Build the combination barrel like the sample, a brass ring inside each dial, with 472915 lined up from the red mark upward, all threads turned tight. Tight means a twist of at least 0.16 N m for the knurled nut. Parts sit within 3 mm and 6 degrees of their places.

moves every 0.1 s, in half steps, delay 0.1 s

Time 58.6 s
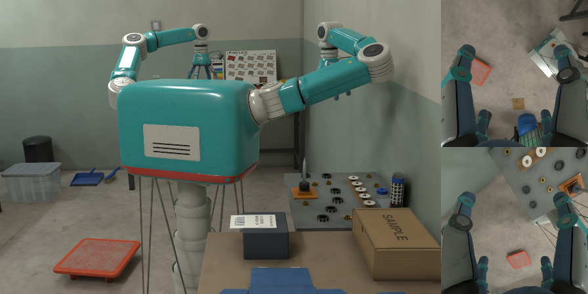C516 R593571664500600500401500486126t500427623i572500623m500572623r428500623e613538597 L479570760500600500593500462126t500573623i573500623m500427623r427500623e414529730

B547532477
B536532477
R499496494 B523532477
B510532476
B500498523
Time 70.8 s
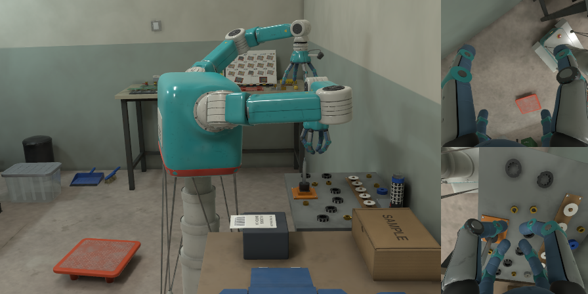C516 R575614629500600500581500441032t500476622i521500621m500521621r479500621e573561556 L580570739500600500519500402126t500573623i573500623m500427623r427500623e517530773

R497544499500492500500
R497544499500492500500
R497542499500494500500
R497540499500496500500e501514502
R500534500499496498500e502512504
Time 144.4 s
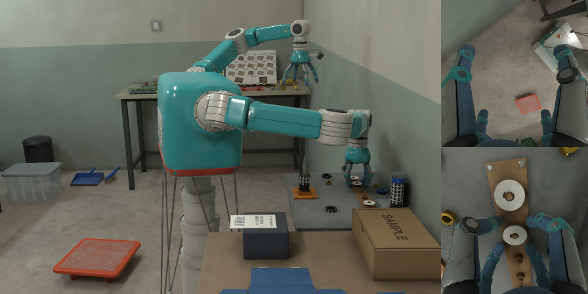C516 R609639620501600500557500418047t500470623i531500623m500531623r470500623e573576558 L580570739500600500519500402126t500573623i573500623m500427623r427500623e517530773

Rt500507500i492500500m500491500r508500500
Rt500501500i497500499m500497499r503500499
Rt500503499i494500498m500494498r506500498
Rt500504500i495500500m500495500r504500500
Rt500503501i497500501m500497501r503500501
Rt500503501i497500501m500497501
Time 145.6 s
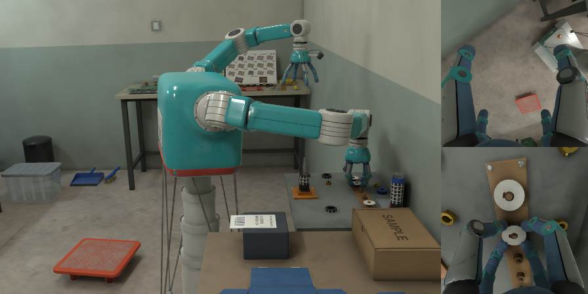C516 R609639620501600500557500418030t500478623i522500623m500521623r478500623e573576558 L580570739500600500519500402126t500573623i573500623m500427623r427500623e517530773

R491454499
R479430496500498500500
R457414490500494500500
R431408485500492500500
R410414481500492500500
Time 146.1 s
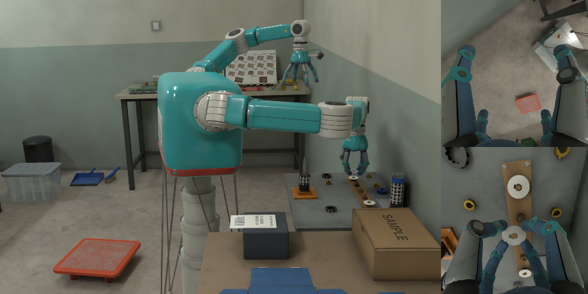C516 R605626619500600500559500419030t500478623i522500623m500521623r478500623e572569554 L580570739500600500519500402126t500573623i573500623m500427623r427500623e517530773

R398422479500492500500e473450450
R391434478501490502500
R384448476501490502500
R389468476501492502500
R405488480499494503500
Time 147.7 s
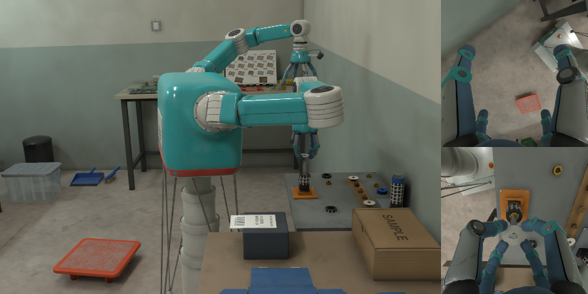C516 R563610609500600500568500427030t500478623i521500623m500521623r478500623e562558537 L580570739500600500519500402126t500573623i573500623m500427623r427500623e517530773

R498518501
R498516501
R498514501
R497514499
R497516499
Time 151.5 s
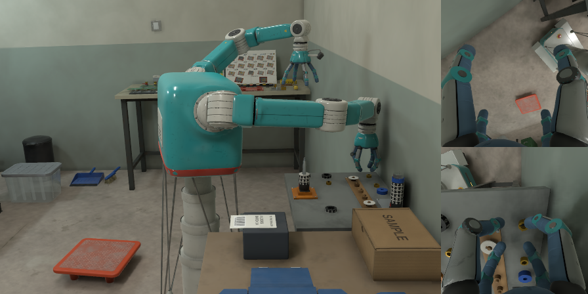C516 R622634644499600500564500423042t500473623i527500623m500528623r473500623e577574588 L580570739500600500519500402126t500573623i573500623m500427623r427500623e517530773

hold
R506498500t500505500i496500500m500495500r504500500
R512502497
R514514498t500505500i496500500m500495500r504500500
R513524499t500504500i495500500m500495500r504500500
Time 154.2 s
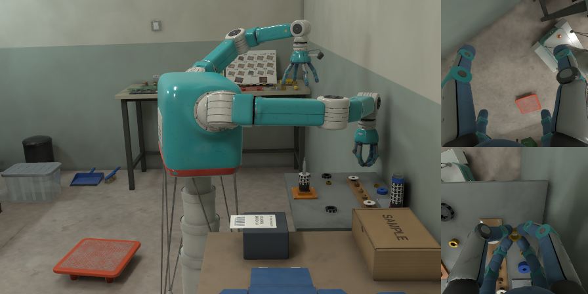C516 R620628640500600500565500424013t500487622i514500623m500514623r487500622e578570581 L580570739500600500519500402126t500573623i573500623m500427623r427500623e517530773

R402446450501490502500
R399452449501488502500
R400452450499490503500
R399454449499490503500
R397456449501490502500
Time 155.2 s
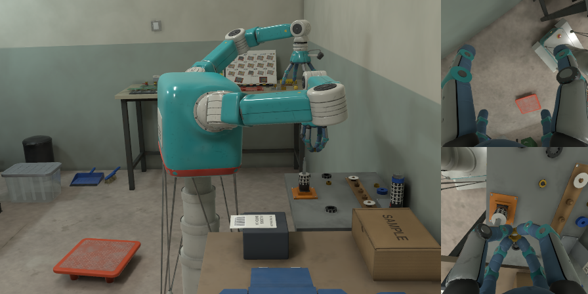C516 R569606613501600500578500437013t500487622i514500623m500514623r487500622e564556540 L580570739500600500519500402126t500573623i573500623m500427623r427500623e517530773

R476508488
R490504496500500500500
hold
hold
R498506501
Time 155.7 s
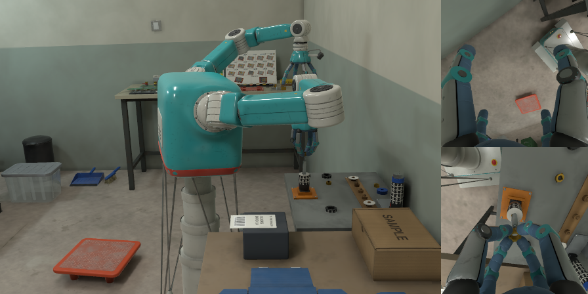C516 R563608609500600500578500438013t500487622i514500623m500514623r487500622e561557537 L580570739500600500519500402126t500573623i573500623m500427623r427500623e517530773

R498514501
R498520501
R498520501
R497518499
R499516498e500506500
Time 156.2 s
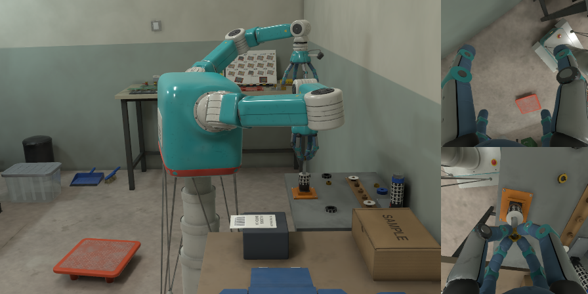C516 R563612609500600500578500438013t500487622i514500623m500514623r487500622e562559537 L580570739500600500519500402126t500573623i573500623m500427623r427500623e517530773

R500516500t500506497m501488493r510500495e501502502
R498516501m501488493
R498526501m501488493
R498536501m501488494
R497532499m501488494
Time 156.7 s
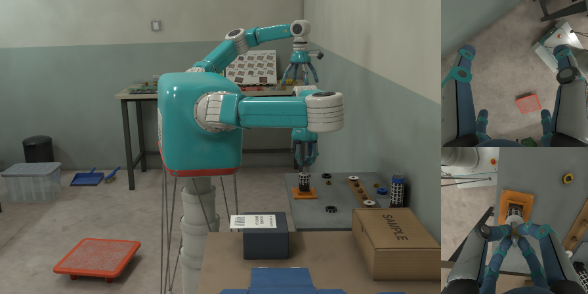C516 R563617609500600500578500438013t500487622i513500622m500514622r487500622e562561537 L580570739500600500519500402126t500573623i573500623m500427623r427500623e517530773

R497520499m501488494
R498510501m501488494
R498502501m501488494
Rm501488494
Rm502488494
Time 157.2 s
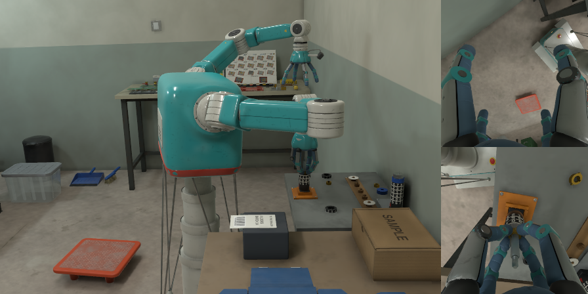C516 R563623609500600500578500438013t500487622i513500622m500514622r487500622e563565537 L580570739500600500519500402126t500573623i573500623m500427623r427500623e517530773

Rt500505498i491500495m501491496r508500496
Rt500502500i497500499m500497499r503500499
R498498501t500499500i501500500m500501500r499500500
Rt500498500i502500500m500502500r498500500
R498494501t500497500i503500500m500503500r497500500
R498480501t500496500i504500500m500504500r496500500
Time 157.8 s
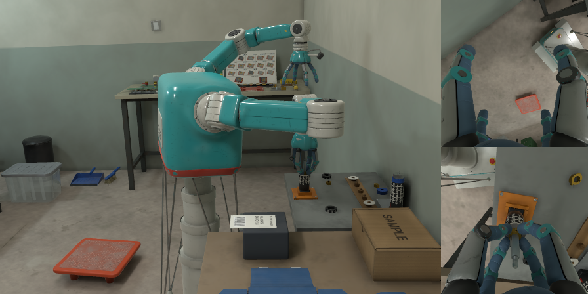C516 R563623609500600500578500438017t500485623i515500623m500516623r485500623e563565537 L580570739500600500519500402126t500573623i573500623m500427623r427500623e517530773

R500462500t500488500i512500500m500512500r488500500
R500436500t500486500i514500500m500513500r486500500
R504422505500502500500
R517438525500506500500
R534468551498508501500
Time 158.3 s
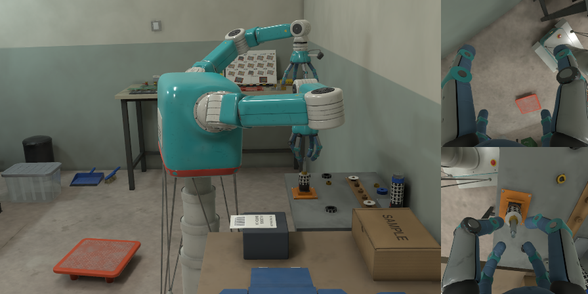C516 R563610610500600501578500437045t500471623i529500623m500529623r471500623e562558537 L580570739501600500519500402126t500573623i573500623m500427623r427500623e517530773

R551500572498512501500
R560524583500516500500
R562536589500518500500
R562538589501518497500e536522593
R561548585501518497500
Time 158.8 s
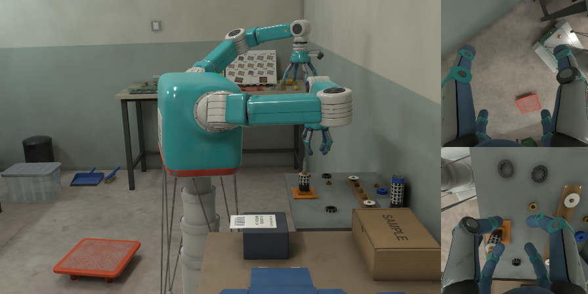C516 R576613629499600500570501428047t500470623i531500623m500530623r470500623e573562557 L580570739501600500519500402126t500573623i573500623m500427623r427500623e517530773

R555560577501518497500
R541570557499514498500
R526570537501510497500
R512556519502506499500
R505536507
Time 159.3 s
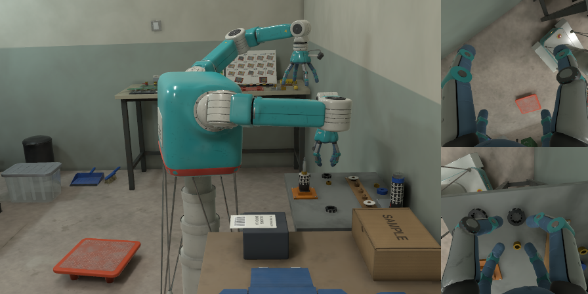C516 R589631648500600500558500419047t500470623i531500623m500530623r470500623e577571576 L580570739500600500519500402126t500573623i573500623m500427623r427500623e517530774

R501514502
hold
R497498499
hold
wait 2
R497514499t500501500i498500500m500498500r502500500
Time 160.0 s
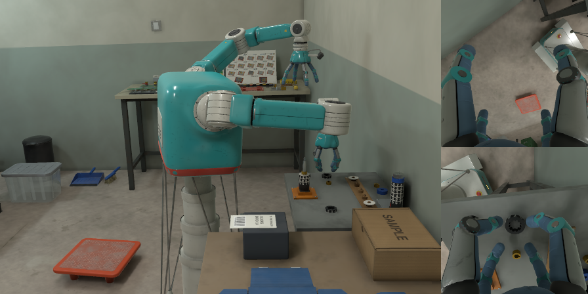C516 R589634648500600500558500419047t500470623i531500623m500530623r470500623e577574577 L580570739500600500519500402126t500573623i573500623m500427623r427500623e517530774

R498528501t500505499i493500498m500493498r507500498
R498530501t500501500i499500500m500499500r501500500
R498522501t500504499i494500499m500494499r506500499
R498512501t500500501i500500501m500500501r500500501
R499504498t500504499i495500499m500494499r505500499
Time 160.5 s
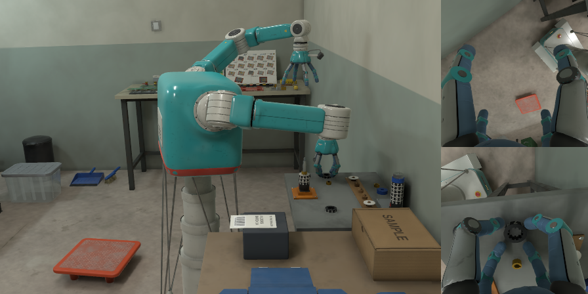C516 R589640648500600500558500419041t500472622i527500622m500527622r473500622e577577578 L580570739500600500519500402126t500573623i573500623m500427623r427500623e517530774

R499500498t500498501i503500501m500503501r497500501
hold
hold
Ri503500501
Rt500503501i497500501m500497501r503500501
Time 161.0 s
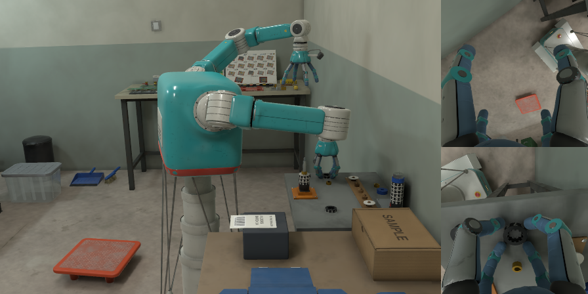C516 R589641648500600500558500419040t500473623i527500623m500527623r473500623e577577578 L580570739500600500519500402126t500573623i573500623m500427623r427500623e517530774

Rt500504500m500496500r504500500
Rt500505500i496500500m500495500r505500500
Rt500506500i494500500m500494500r506500500
Rt500501500i498500500m500499500r501500500
Rt500504499i493500498m500494498r506500498
Rt500507496i490500495m500489495r511500495
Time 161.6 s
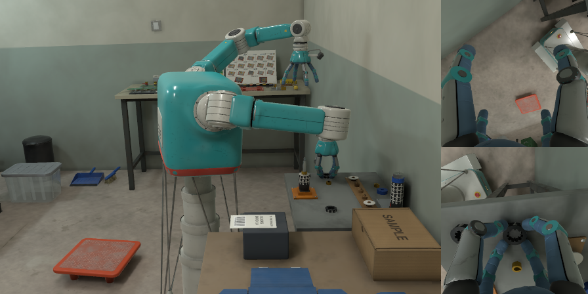C516 R589641648500600500558500419032t500478624i523500623m500523624r477500623e577577577 L580570739500600500519500402126t500573623i573500623m500427623r427500623e517530774

Rt500509496i487500495m500486494r513500494
R498496501i489500495
R498484501m500488495
R497466499r511500496
R491438489500496500500
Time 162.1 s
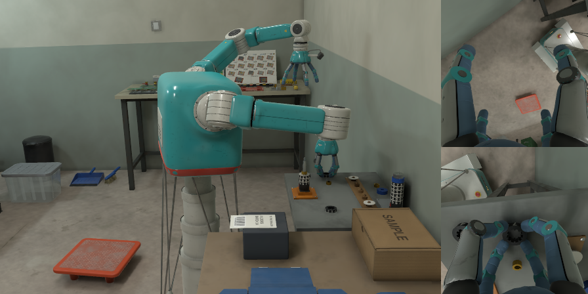C516 R589640648500600500558500419029t500479623i522500622m500521623r479500622e577577578 L580570739500600500519500402126t500573623i573500623m500427623r427500623e517530774

R481416475500490500500
R466404453500484500500
R452402435500478500500
R443406424500474500500
R438414417500472500500
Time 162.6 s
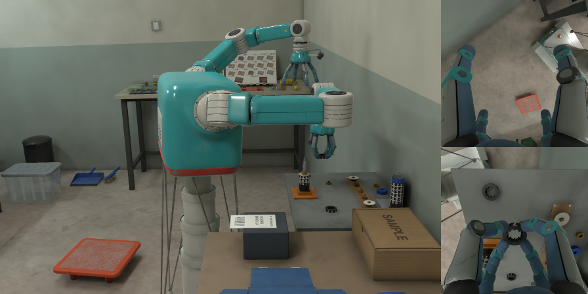C516 R583620639500600500567500426029t500479623i521500622m500521623r479500623e576565567 L580570739500600500519500402126t500573623i573500623m500427623r427500623e517530774

R432432409498472501500
R430452403499472503500
R434484413501476502500
R444514428501480502500
R467538457499486503500
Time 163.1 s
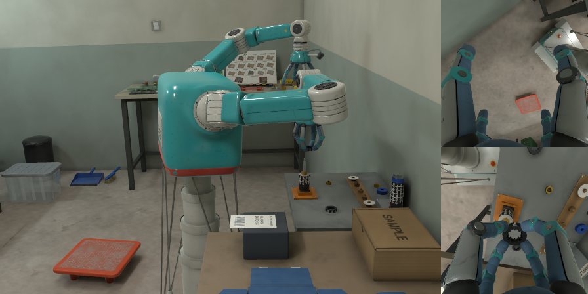C516 R565606613501600501584500446029t500479623i521500622m500521623r479500623e565556543 L580570739500600500519500402126t500573623i573500623m500427623r427500623e517530773

R487552484498490501500
R497554497
R497548499500498500500
R497532499e501512497
R498520501
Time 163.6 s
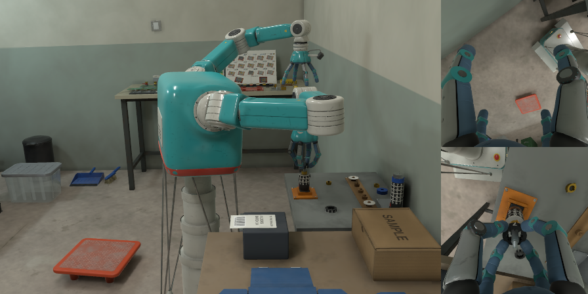C516 R562619609500600500587500451029t500479623i521500622m500521623r479500623e562563537 L580570739500600500519500402126t500573623i573500623m500427623r427500623e517530774

hold
hold
hold
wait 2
R499500498
R499502498
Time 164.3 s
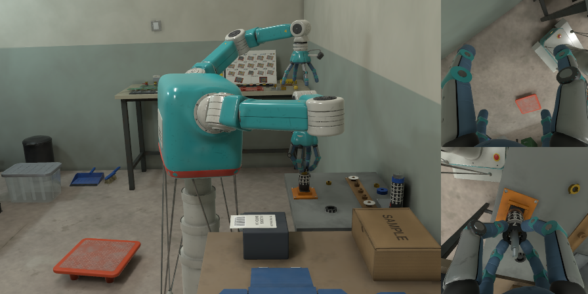C516 R563621609500600500587500451029t500479623i521500622m500521623r479500623e562563537 L580570739500600500519500402126t500573623i573500623m500427623r427500623e517531773

R499504498
R500504500i490499496m499488495r511499495
R498504501i490499496m499488495r511499495
R498504501i490499496m499488495r511499495
R497504499i490499496m499488495r511499495
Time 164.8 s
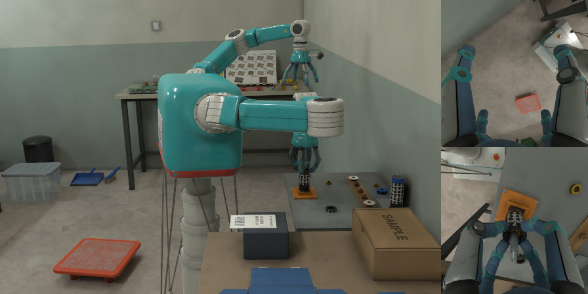C516 R563622609500600500587500451029t500479623i522500622m500521623r479500622e562564537 L580570739500600500519500402126t500573623i573500623m500427623r427500623e517531773

R497504499i490499496m499488495r511499495
Ri490499496m498488495r511499495
Ri490499496m498488495r511499495
Ri490499496m498488495r511499496
Ri490499496m498488495r511499496
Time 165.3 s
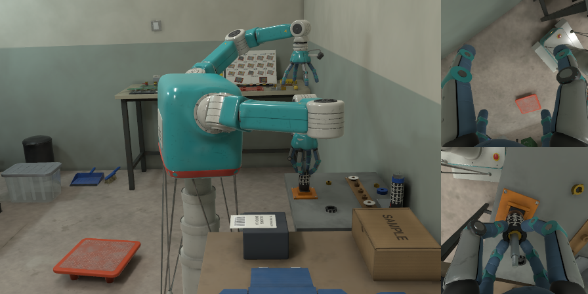C516 R563623609500600500587500451029t500479623i522500622m500521623r479500622e563565537 L580570739500600500519500402126t500573623i573500623m500427623r427500623e517531773

Ri490499496m498488495r511499496
Rt500506498i493499498m499491497r508499497
R500498500500502500500t500502499i498500499m500497499r502500499
Rt500499500i501500500m500501500r499500500
Rt500498500i502500500m500502500r498500500
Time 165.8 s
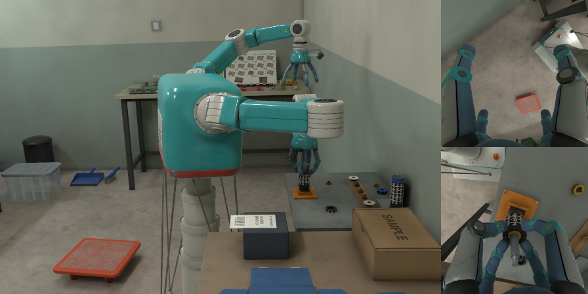C516 R563623609500600500587500451030t500478623i522500623m500522623r479500623e563565537 L580570739500600500519500402126t500573623i573500623m500427623r427500623e517531773

R497492499t500497500i503500500m500503500r497500500
R497476499t500495500i504500500m500504500r496500500
R500456500t500494500i506500500m500507500r493500500
R503432503t500495500
R512422508500504500500i504500500
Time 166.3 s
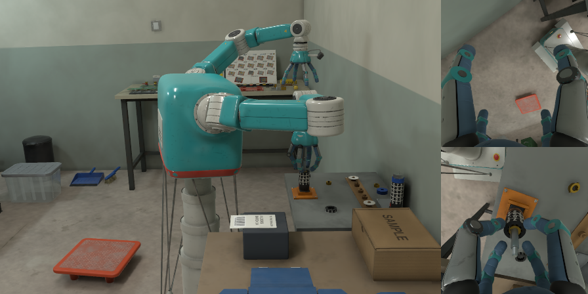C516 R563619609500600500587500450040t500473623i527500623m500526623r474500623e562562537 L580570739500600500519500402126t500573623i573500623m500427623r427500623e517531773

R539442521500508500500
R568476535500512500500t500499500
R592508545500516500500
R603526551500520500500e540520561
R606532554499522498500
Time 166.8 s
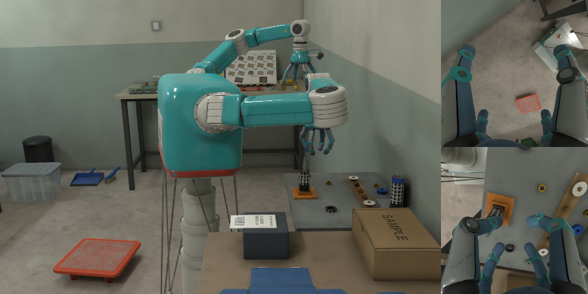C516 R576609616500600500582500443047t500469623i531500623m500530623r470500623e567559544 L580570739501600500519500402126t500573623i573500623m500427623r427500623e517531773

R606534554499524498500
R601546551499522498500
R593558546501520497500
R571568536501516497500
R546570522501512497500
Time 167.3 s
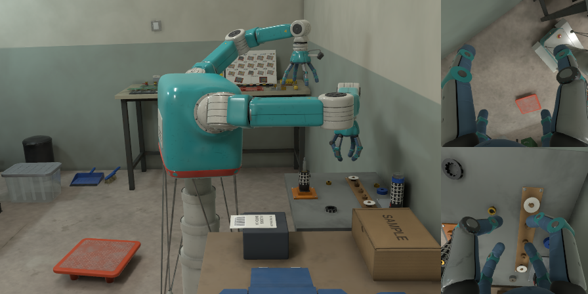C516 R603621631499600500569501428048t500469623i531500623m500530623r470500623e575567564 L580570739501600500519500402126t500573623i573500623m500427623r427500623e517531773

R522556511
R508536503499502498500
R501516502
hold
hold
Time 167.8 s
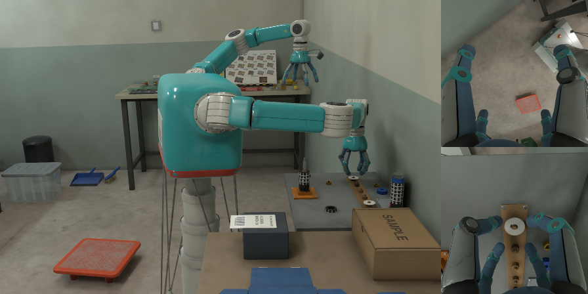C516 R610633634500600500565500424048t500469623i531500623m500530623r470500623e577574570 L580570739501600500519500402126t500573623i573500623m500427623r427500623e517531773

R497498499
R497510499
R497524499
R497524499
R497518499
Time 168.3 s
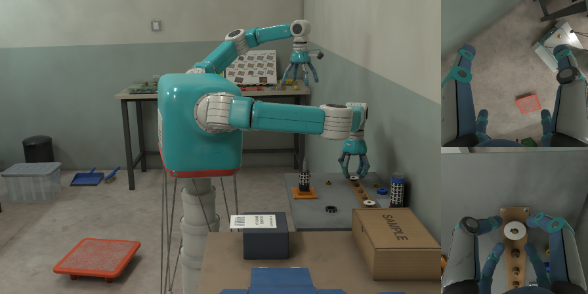C516 R610637634500600500565500424048t500469623i531500623m500530623r470500623e576575570 L580570739500600500519500402126t500573623i573500623m500427623r427500623e517531773

R499510498
R500504500
hold
R498498501
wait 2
Rt500508500i492500500m500492500r508500500
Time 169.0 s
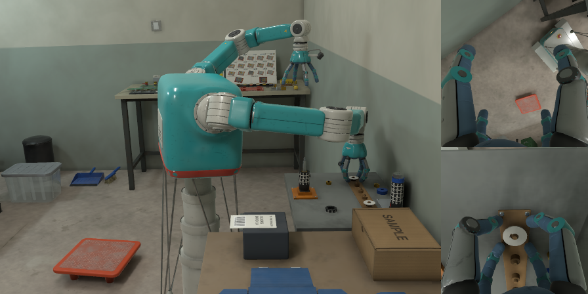C516 R610640634500600500565500424048t500469623i531500623m500530623r470500623e576577571 L580570739500600500519500402126t500573623i573500623m500427623r427500623e517531773

Rt500502500i497500500m500497500r503500500
Rt500504499i494500499m500494499r506500499
Rt500505500i495500500m500495500r505500500
Rt500504500
Rt500504501m500496501
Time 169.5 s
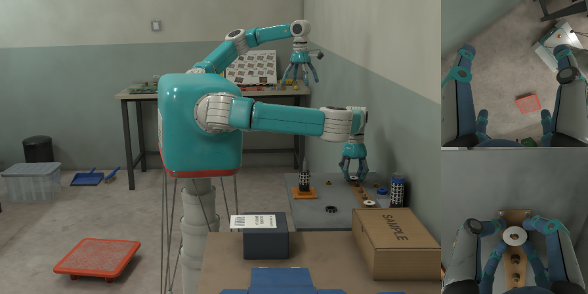C516 R610640634500600500565500424034t500476623i524500623m500524623r477500623e576577571 L580570739500600500519500402126t500573623i573500623m500427623r427500623e517531773

Rt500501499i498500499m500498499r502500499
Rt500503499i495500498m500495498r505500498
R497490499
R497478499t500504499i494500499m500494498r505500499
R492460497
R484438492500496500500
